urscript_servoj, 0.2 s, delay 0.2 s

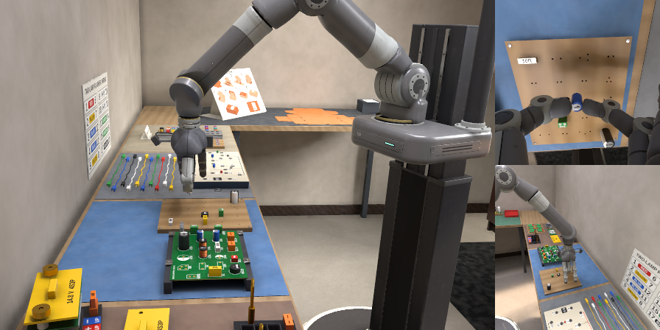R joints -1 49 -25 93 10 52 67, 624 -188 74, -1 -3 -100, -42 -91 4, 12, tips 0 -19 158, 30 114 166, 0 16 160, -30 111 167. Torso joints 802. Base. Camera 1043 994 518, -43 -85 -29, -90 44 3
servoj([-0.0093, 0.8465, -0.4385, 1.6152, 0.1771, 0.9073, 1.1690])
rq_move(235)
set_thumb([0.000, -0.019, 0.158])
set_index([0.030, 0.114, 0.166])
set_middle([0.000, 0.016, 0.160])
set_ring([-0.030, 0.111, 0.167])
set_torso([0.802])
set_base([0.000, 0.000, 0.0000])

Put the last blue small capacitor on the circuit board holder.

servoj([-0.0266, 0.7891, -0.2938, 1.6654, 0.0403, 0.8351, 0.7956])
rq_move(255)
set_thumb([0.000, -0.017, 0.156])
set_index([0.030, 0.111, 0.168])
set_middle([0.000, 0.013, 0.159])
set_ring([-0.030, 0.106, 0.171])
set_base([0.000, 0.000, -0.0001])
